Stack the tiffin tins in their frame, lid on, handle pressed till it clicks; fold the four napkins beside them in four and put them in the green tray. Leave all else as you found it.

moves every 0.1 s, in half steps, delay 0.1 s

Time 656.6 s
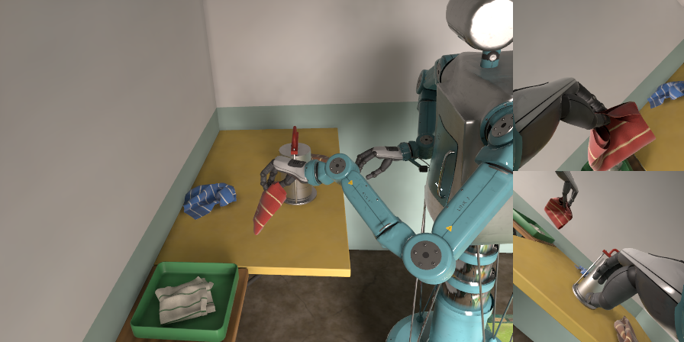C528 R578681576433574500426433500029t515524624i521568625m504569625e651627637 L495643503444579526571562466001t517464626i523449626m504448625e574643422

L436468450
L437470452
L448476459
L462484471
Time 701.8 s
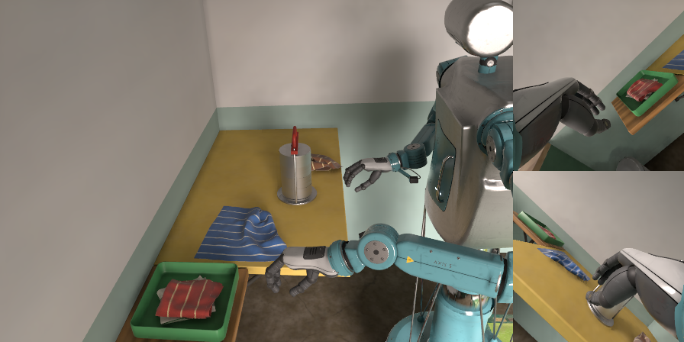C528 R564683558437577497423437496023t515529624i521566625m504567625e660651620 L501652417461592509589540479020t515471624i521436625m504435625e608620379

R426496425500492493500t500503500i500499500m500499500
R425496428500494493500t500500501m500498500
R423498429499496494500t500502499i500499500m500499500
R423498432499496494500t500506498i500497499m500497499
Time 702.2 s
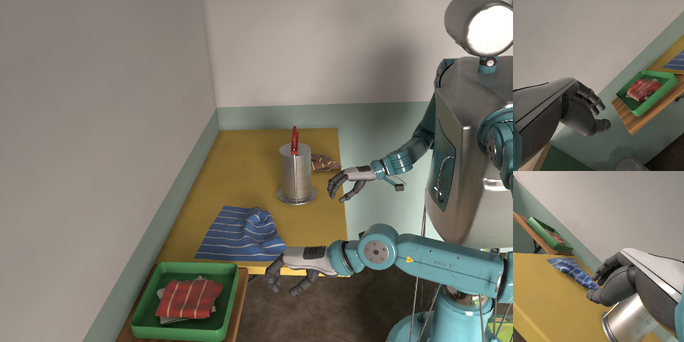C528 R548683542441580495420441492020t515530624i521565625m504565625e643664607 L501652417461592509589540479020t515471624i521436625m504435625e608620379

R422498435500498493500t500504500i500497500m500496500
R425502440500498493500t500502501
R429504447500500493500t500500501m500496501
R432512456500502493500t500501500i500497500
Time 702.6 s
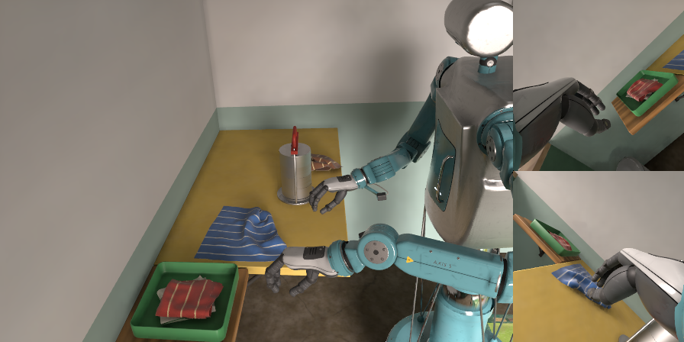C528 R532683529445583494417445491013t515533624i521562625m504561625e625668593 L501652417461592509589540479020t515471624i521436625m504435625e608620379

R434520460500502493500t500503500i500497501m500496500
R435526461500502493500i500497501
R436530463499502494500t500503500i500496500m500497500
R439538464499502494500t500503499i500497499m500498499
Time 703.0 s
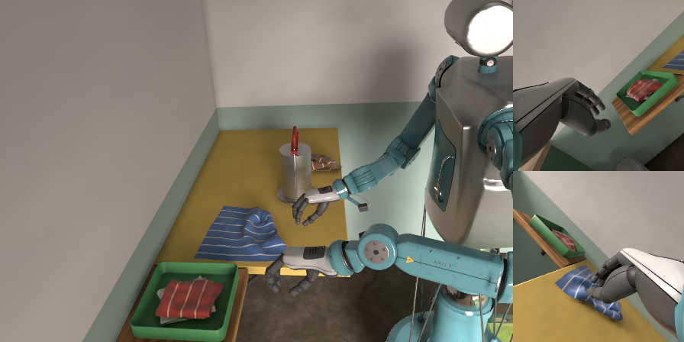C528 R518688520450586496414450492007t515536624i521559626m504557625e612667581 L501652417461592509589540479020t515471624i521436625m504435625e608620379

R441542467500502496500t500507498i500495498m500497499
R444548473501502497500t500501500i500499500m500499500
R451552476501502497500t500504499i500497500m500498500
R468542484t501508497i499495498m500497499e472480468
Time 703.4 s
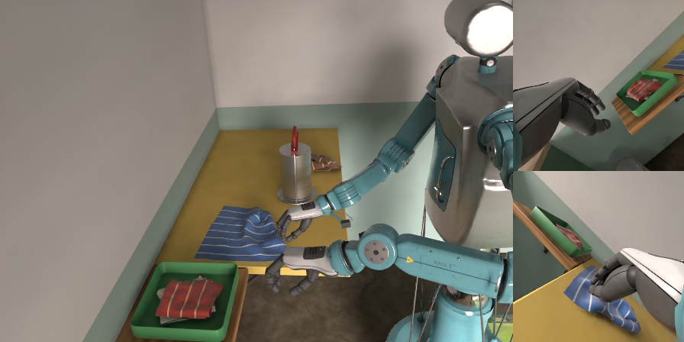C528 R505698513453588497412453493000t515540623i521556625m504555625e602663570 L501652417461592509589540479020t515471624i521436625m504435625e608620379

R484528493t500499501i500500501m500501500e479486489
R493520500t500499500i500499500m500500499e487490498
R496518500t500503499i500497499m500499500e489492497
R495518499t500497501i500501500m500501501e491492496
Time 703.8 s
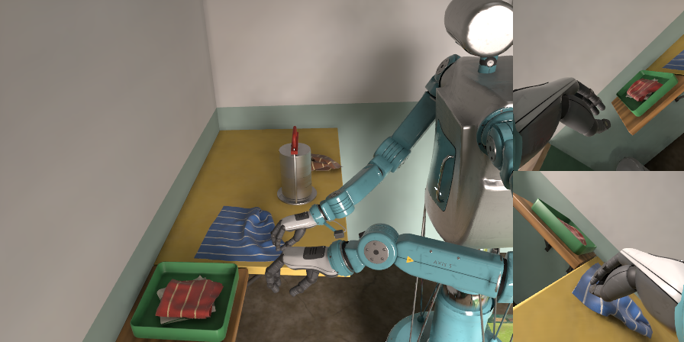C528 R501703511453588497412453493000t515541623i521554625m504554624e598660565 L501652417461592509589540479020t515471624i521436625m504435625e608620379

R495518499e490494494
R496514498i500502501e491494496
R497510499e493494500
Re496496500
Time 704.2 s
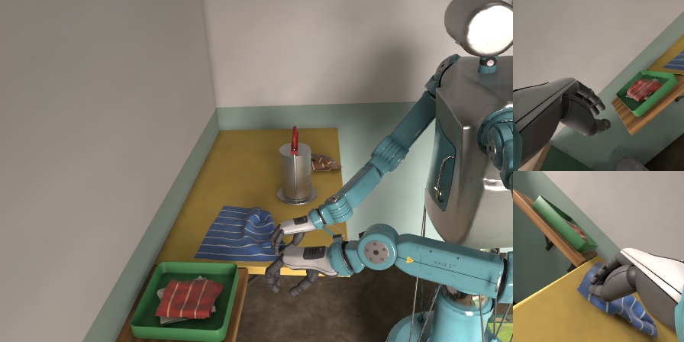C528 R500707511453588496412453493001t515539624i521556625m504555625e596658564 L501652417461592510589540479020t515471624i521436625m504435625e608620379

hold
hold
R513504502500496500500t500497501e501502518 L496504514500502500500t500498500
R525504504500492500500 L491508528500504500500t501494499i500503500m500501500
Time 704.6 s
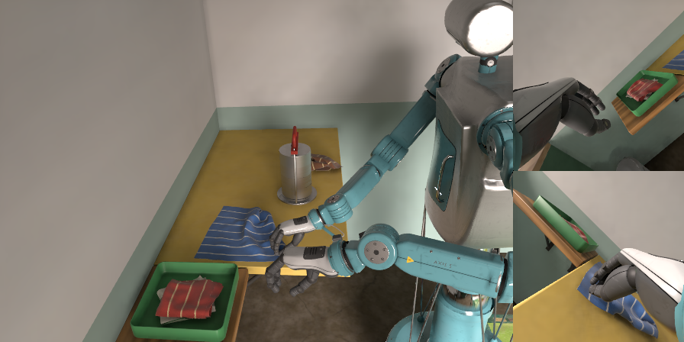C528 R501707511453588496412453493000t515540624i521556626m504555625e595657564 L501652417461592510589540479020t515471624i521436625m504435625e608620379

R537504508502490499500t500496501 L486512543500506500500t500499500i499500500m501500500
R547504509501488497500 L484516551500508500500t500495499i500503499m500502500
R551504512499486498500t500495502 L483518554501510502500t500501500i500501500
R551504512500484500500 L485518553501510502500t500499500m499500500
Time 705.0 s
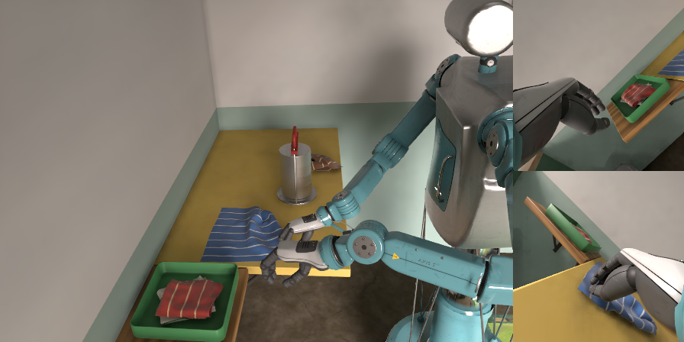C528 R509707512454588493413453486000t515540624i521556626m504555625e598660572 L498655427461591512588540474015t515467624i521438625m504436625e604625382

R551504516500482500500t500494502 L485520553500510500500t500495499i500503500m500501500
R552506518499482498500 L485520553500512500500t500501500i500499500
R553506522501484497500 L487522552501514502500t500498500i500502500m501502500
R552506525502482499500t499493501 L488524551502514503500t500502501
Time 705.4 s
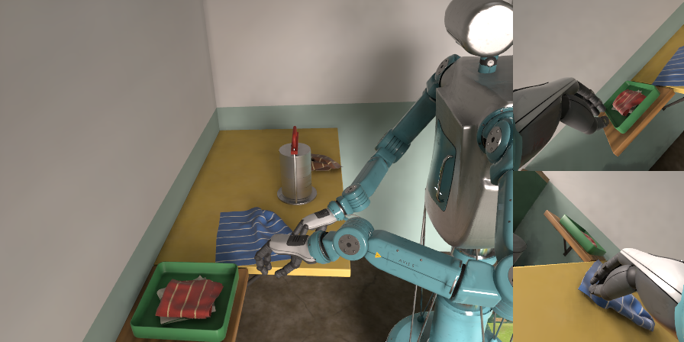C528 R519707515455588487415453475000t515540624i521556626m504555625e603662584 L495659438462591515585541467012t515465623i521439625m504437625e598632388

R551506528500482500500 L489524548502514503500i500500501m500499500
R551506531500482500500t499492501 L489524548501514502500t500496499i500503499m500502500
R550506533501482497500 L489524548501516502500t500501500i500499500m500501500
R548506534501482497500 L486524548500516504500t500497499i500503499
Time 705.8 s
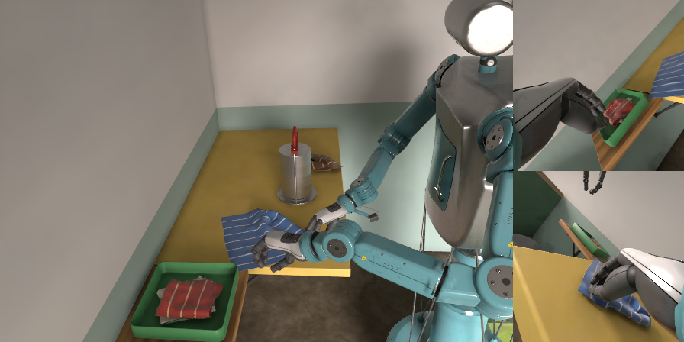C528 R530707520456588481419453465001t515540624i521556626m504555625e609661596 L493664449462590520580543458010t515465624i521441625m504438625e593637393

R546504535500484500500t499492502 L486524548502514503500t500501501i500500501m500501500
R544506535500486500500 L489524548502514503500i500500501
R540506537499486498500t499492502 L490522546502514503500t500495499i500503499m500502499
R539506538501486497500 L489522544501512502500t500498500i500502500m500503500
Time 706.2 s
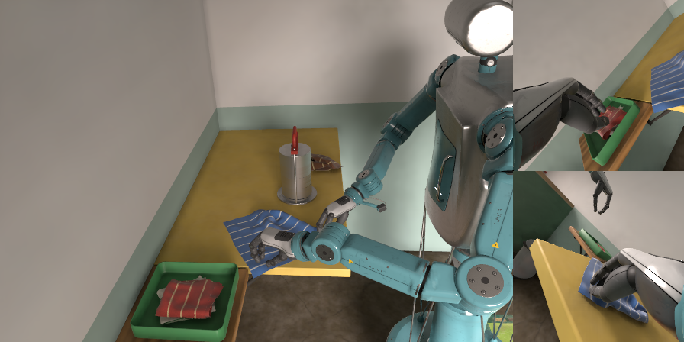C528 R539706527459588476424452456001t515539624i521556626m504555625e614657608 L490670460463589525574545450009t515465624i521441626m504440625e588641398

R535506540502488499500 L489522544501512502500t500497499i500503499m500501500
R535506540500488500500e518474543 L489522544501512502500t500501501i500500501m500500501
R535506540500488500500t499492503 L490520543502512503500i500501500
R533506541502488499500 L492520542503512501500t500496499i500503499m500501500
